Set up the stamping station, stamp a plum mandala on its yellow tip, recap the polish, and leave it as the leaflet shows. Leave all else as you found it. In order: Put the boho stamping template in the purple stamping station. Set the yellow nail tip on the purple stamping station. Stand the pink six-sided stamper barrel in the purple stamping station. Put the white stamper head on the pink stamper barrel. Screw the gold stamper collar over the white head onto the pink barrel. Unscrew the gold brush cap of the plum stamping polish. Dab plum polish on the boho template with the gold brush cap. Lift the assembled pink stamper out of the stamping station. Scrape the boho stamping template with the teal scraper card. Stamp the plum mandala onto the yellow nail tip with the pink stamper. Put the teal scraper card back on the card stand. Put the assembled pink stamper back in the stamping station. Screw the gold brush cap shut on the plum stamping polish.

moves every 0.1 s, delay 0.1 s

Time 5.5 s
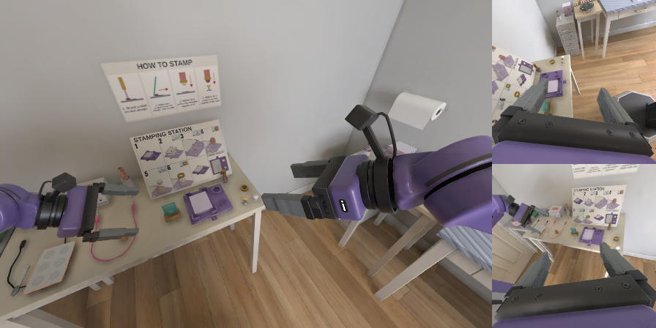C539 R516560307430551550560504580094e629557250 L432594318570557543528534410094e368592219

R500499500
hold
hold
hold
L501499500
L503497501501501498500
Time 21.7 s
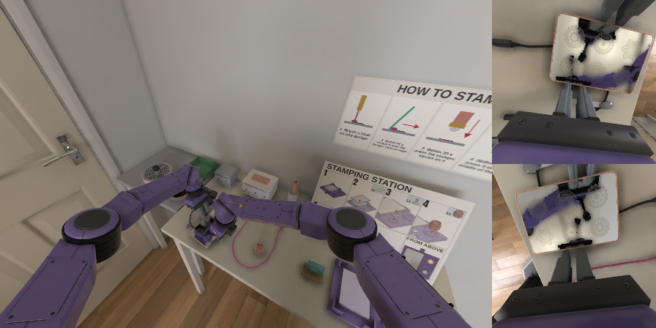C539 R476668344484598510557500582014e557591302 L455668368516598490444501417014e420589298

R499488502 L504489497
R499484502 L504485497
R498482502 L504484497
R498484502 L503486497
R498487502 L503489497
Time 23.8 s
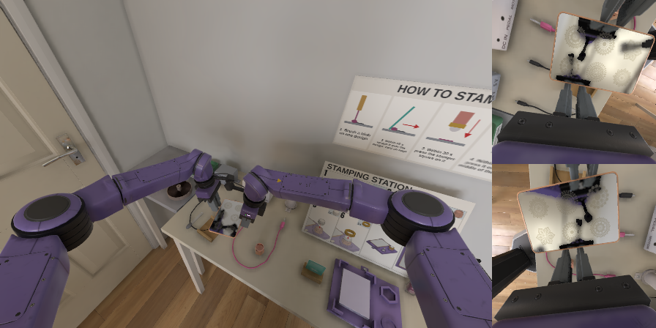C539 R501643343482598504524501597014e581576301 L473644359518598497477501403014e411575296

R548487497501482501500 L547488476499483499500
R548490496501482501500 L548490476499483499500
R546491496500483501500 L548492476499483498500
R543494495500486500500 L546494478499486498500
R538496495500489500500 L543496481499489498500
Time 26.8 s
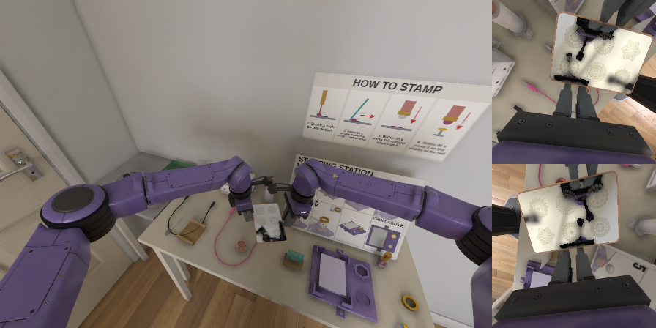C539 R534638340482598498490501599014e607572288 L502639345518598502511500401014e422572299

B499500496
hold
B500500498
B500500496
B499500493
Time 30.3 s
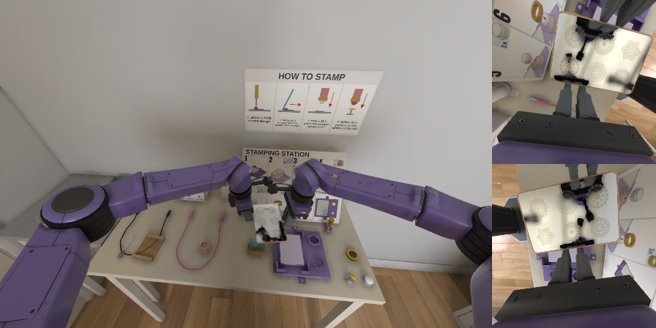C539 R534638340482598498490501599014e607572288 L502638345518598502511500401014e422572299

B499500489
B499500492
B499500494
hold
B500500498
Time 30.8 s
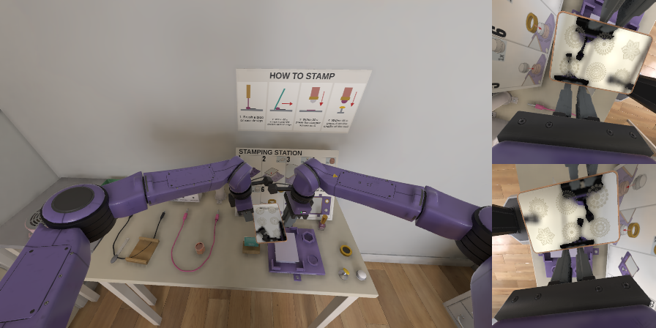C539 R534638340482598498490501599014e607572287 L502638345518598502511500401014e422572299

B500500497
B499500494
B499500491
B499500488
B498500485
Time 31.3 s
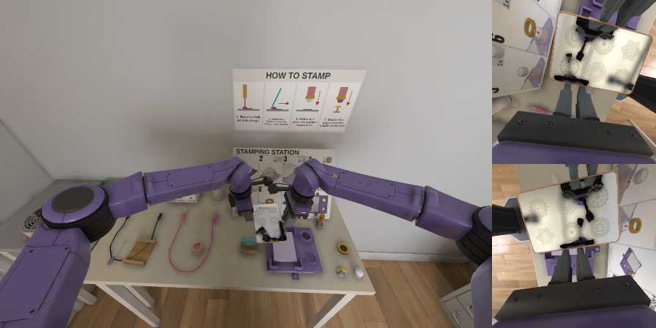C539 R534638340482598498490501599014e607572288 L503638345518598502511500401014e422572299

B498500484
B498500483
B498500483
B498500482
B498500483
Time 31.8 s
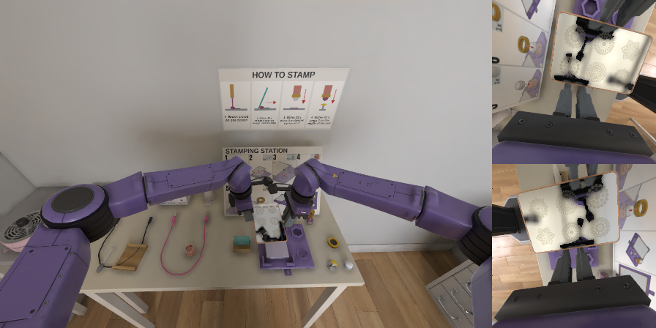C539 R534638340482598498490501599014e607572288 L502639345518598502511500401014e422572299

B498500484
B498500486
B499500488
B499500491
B499500494
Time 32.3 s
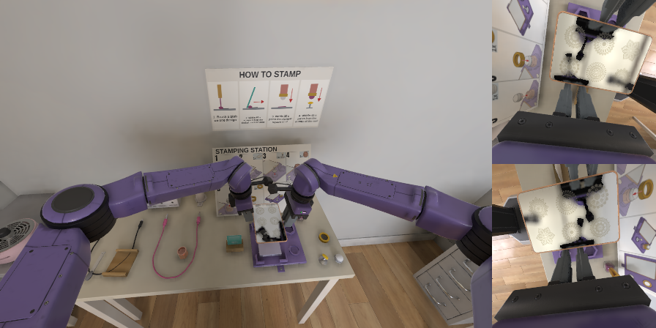C539 R534638340482598498490501599014e607572288 L502638345518598502511500401014e422572299

hold
hold
hold
R496504500 L504505499
R497511499 L504511499
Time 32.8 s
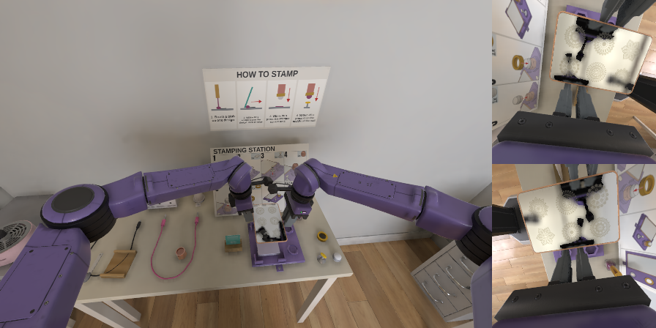C539 R534638340482598498490501599014e607572287 L503639345518598502511500401014e423572300

R497523499 L505524499
R497534499 L505534499
R497542499500500501500 L505543499
R497545499 L504545499500501499500
R496539499 L504539499
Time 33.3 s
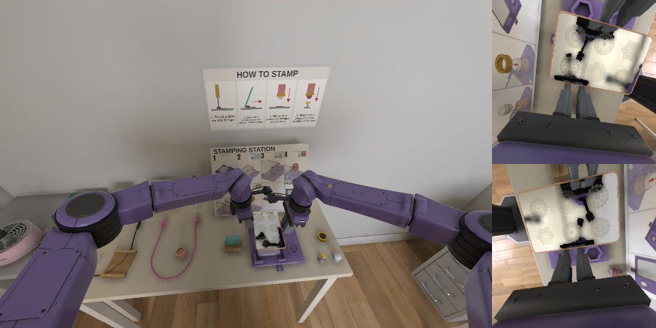C539 R535651340482598497490501600014e607576288 L503651345518598502511500401014e424578300

R496530499 L504530498
R496520499 L504521498
R496514499 L504515498
hold
R496503500
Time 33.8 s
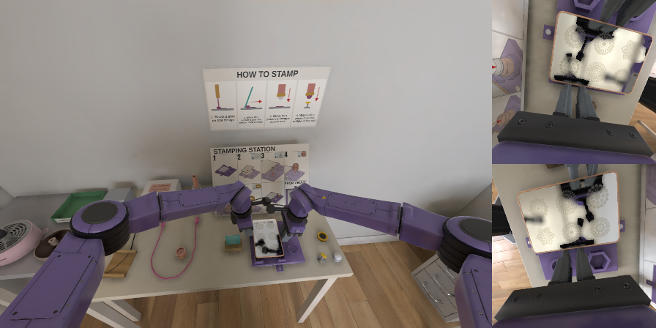C539 R535663340482598497490501600014e605582289 L503663345518598502510500401014e426585300

L504500499
hold
hold
R497502499 L504503498
R498505499499499502500 L505506497499499499500
R498507499 L505507497
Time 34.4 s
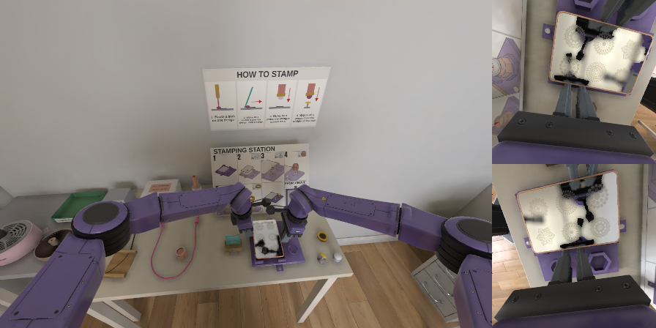C539 R535664340482598497490501600014e605582289 L503664345518598502510500401014e426585300

R497505500 L505505498
R496503500500499501500 L504504499
L503502499
R496501499 L503501498
L504500498
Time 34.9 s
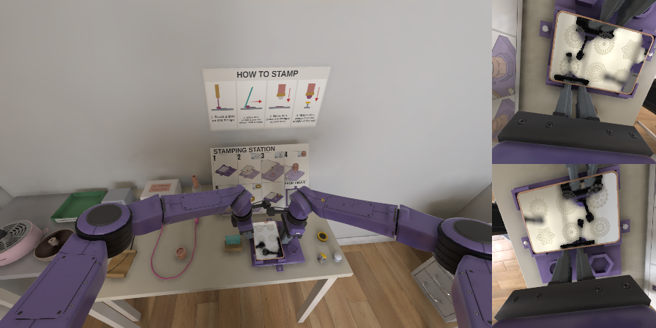C539 R535666340482598496489502599014e604584289 L503666345518598501511499401014e427587300

R497501499 L504501498
hold
R497501500 L504502499
R497502500
L504503499
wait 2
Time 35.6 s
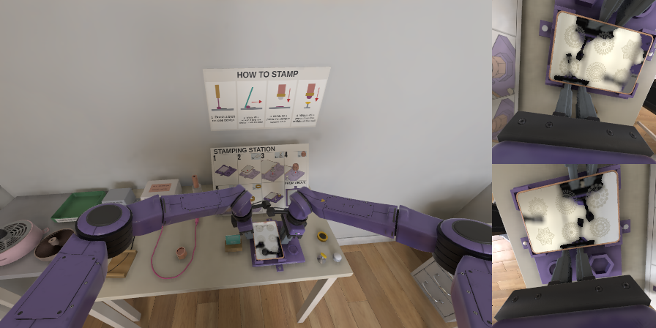C539 R535667340481598496489502599014e604584290 L503667345518598502511500401014e427587300

R497501499
hold
L504501499
R497501499
hold
R497497499 L504497499
R497494499 L504494498
R497495499 L504495499
R497498499 L504498499
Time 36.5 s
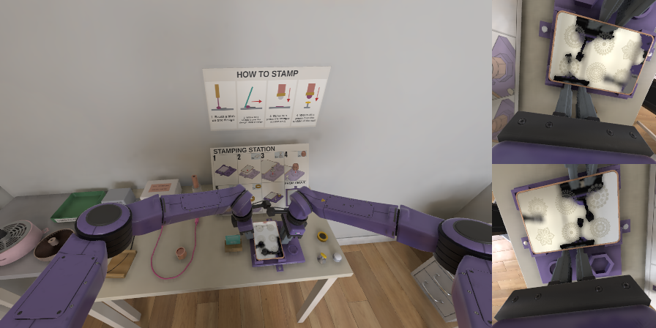C539 R535666340481598496489502599014e604584289 L503666345518598501511499401014e427587300

L503501499
R496501499 L503502499
R496501499
R497501499 L503501498
L504501498
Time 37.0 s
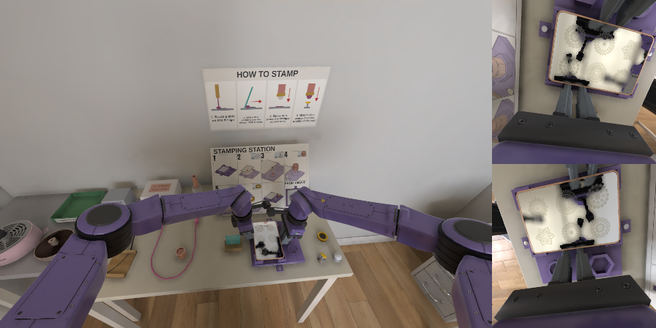C539 R535666339481598496489502599014e604584289 L503666345518598501511499401014e427587300

R498500499
R497501500 L504501499
L504501500
hold
L503501499
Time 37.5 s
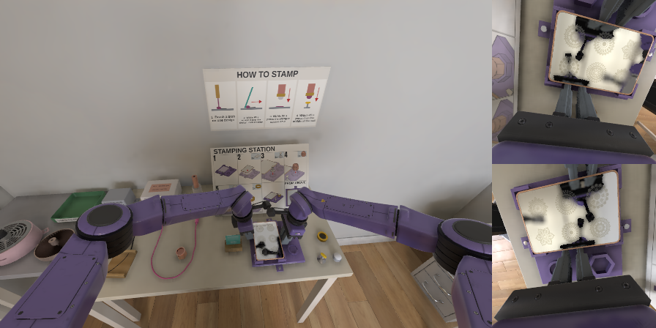C539 R535667340481598496489502599014e604584290 L504667345518598502511500401014e427587300

hold
hold
hold
R496497500 L503497499
R496494500 L503494499
R496495500 L503494500
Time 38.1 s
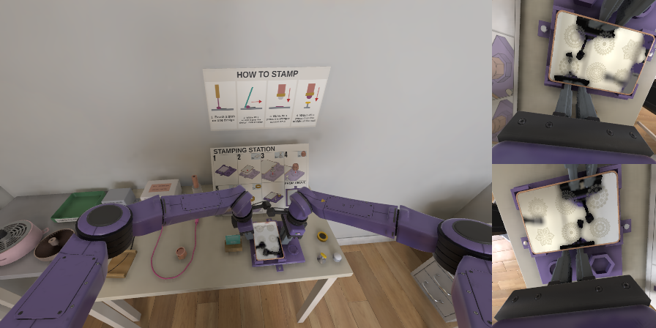C539 R535666340481598496489502599014e604584289 L503667345518598501511499401014e427587300

R497498500 L503498500
R497501500
R496501499 L503502499
R496501499
R496501498 L503501498
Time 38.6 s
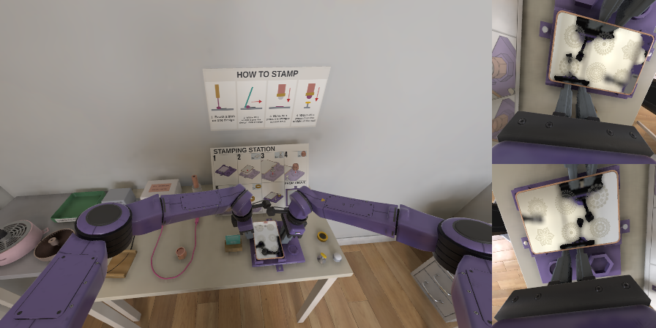C539 R535666340481598496489502599014e604584289 L503666345518598501511499401014e427587300

R497501498 L504501498
R498500499
R498500500 L504501499
R497500501 L504501500
R497501500
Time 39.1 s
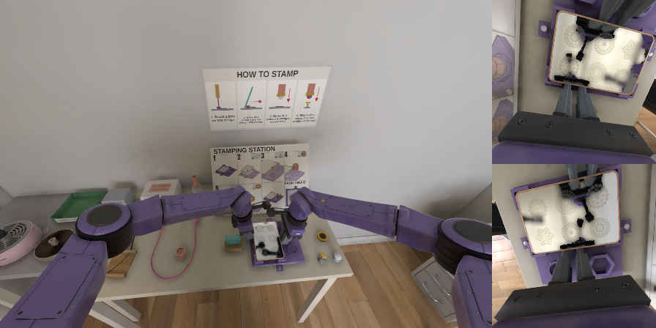C539 R535667340481598496489502599014e604584289 L503667345518598501511499401014e427587300

L503500499
L503500499
L504500499
hold
L503500499
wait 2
R498499499 L502499499
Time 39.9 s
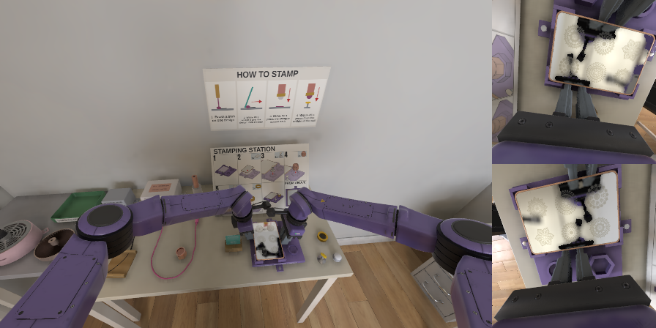C539 R535667340481598496489502599014e604584289 L503667345518598501511499401014e427587300

R500499499 L500499499
R501498500 L499499498
R503497500 L497497499
R505492500 L495493499
R508486500 L492486500500499499500
R514477498500504501500 L488476501500497499500
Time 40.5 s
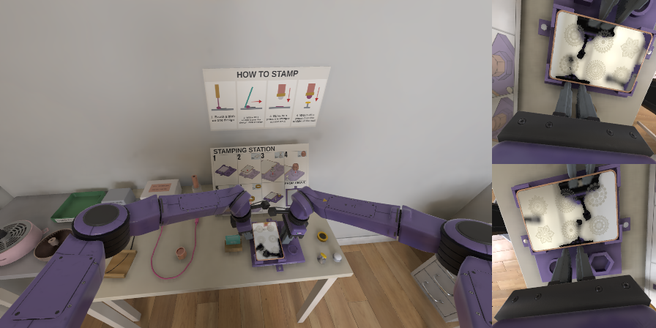C539 R536665340481598496489502599014e605584289 L502666344519598502511499401014e425587300

R521472494500511503500 L482467502500493499500
R528476485501522506500 L473460506501484498500
R533484478501531508500 L464459509501475496500
R537492474502536509500 L454463508502468494500
R538495474503538509507 L447469504502466494500
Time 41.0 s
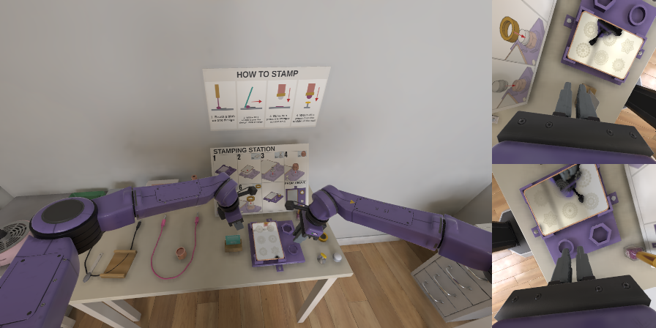C539 R547656335473596504517500599014e617580278 L491651347522597507532500405014e414579297

R538497474504538509500 L442477497503466495500
R538497474504538508500 L440482493503466495500e447496464
R539498474504534507500 L440486488504466496500e448501459
R538499475504529505500 L439489485505466496500e451502454
R530502480503518503500 L439492481505466497500
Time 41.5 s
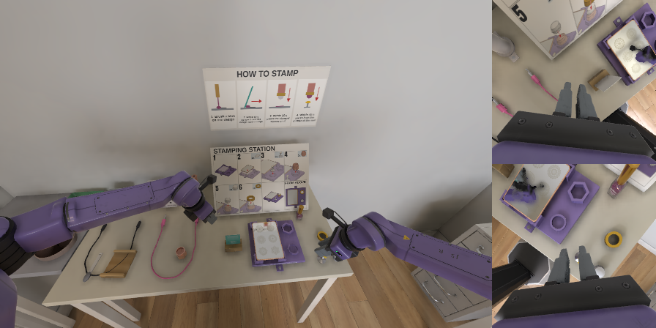C539 R564655324470592527566500575021e632581250 L466641344522595524575500434014e390576283

R519506486 L440496478505466498500
R509506494500502500500 L444498474505469498500
R503505498 L449499472504473499500
L461500474503481500500
R500501500500500500500 L474500480
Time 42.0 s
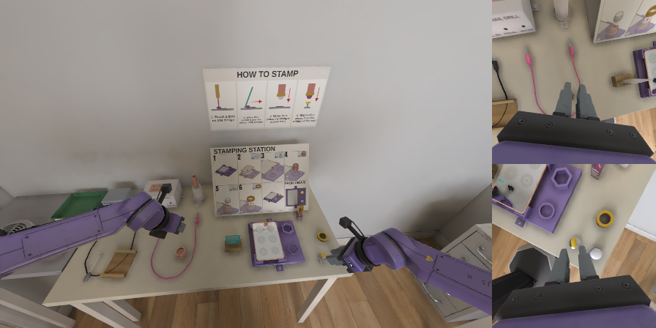C539 R571656319472591532575500566021e634581237 L442639334510591539597500476014e373577260

R501500500 L488501488
hold
L499501499499500500500
hold
hold
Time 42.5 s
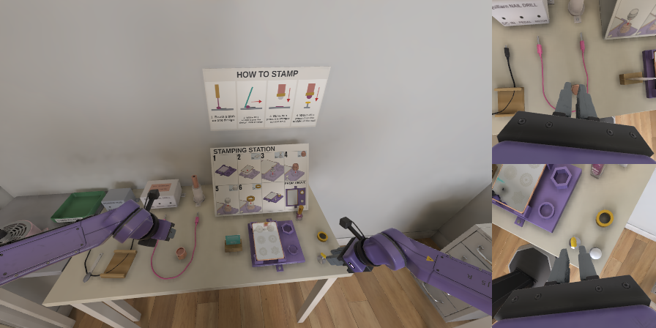C539 R571657319472590532575500567021e634581237 L437639329508591540598500481014e370577252

R498503503497502498500
R496508506494503495500
R493515510491505492500
R492520511489505491515
R493522509492504493500
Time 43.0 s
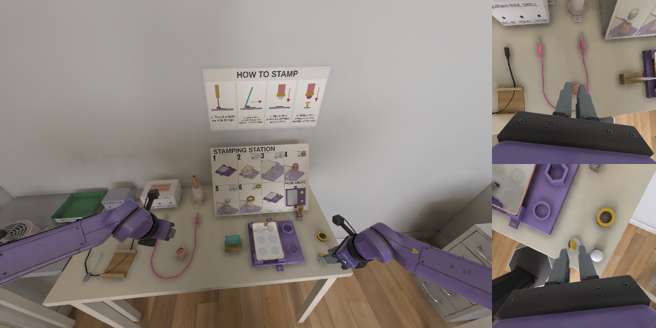C539 R570660321478594526577500563021e633581244 L437639330508591540598500481014e370577253

R495520506495502496500
R498514503
hold
R500502500
hold
